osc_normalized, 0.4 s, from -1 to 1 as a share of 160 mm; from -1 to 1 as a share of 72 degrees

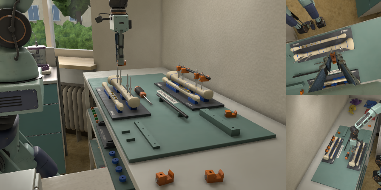R 415 232 176, 0 0 -100, 3 100 0, 17. Base. Camera 131 -843 357, 32 90 -29, 94 -34 0

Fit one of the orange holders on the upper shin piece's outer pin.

[0.005, 0.148, -0.012, -0.001, -0.006, -0.001, 0.86, 0.000, 0.000, 0.000]
